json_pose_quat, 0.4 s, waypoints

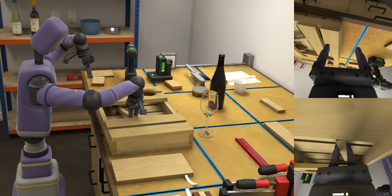R 449 -167 70, -3 22 -98, -96 -28 -3, 18. L 288 149 172, 24 -14 -96, 0 99 -14, 68. Camera 113 -1642 803, 24 89 -39, 97 -24 4
{"right": {"position": [0.449, -0.167, 0.070], "rotation": [0.077, -0.796, 0.595, 0.078], "gripper": 0.018}, "left": {"position": [0.288, 0.149, 0.172], "rotation": [0.121, -0.007, 0.990, -0.070], "gripper": 0.068}}

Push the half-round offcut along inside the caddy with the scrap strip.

{"right": {"position": [0.439, -0.172, 0.071], "rotation": [0.047, -0.792, 0.601, 0.096], "gripper": 0.000}}
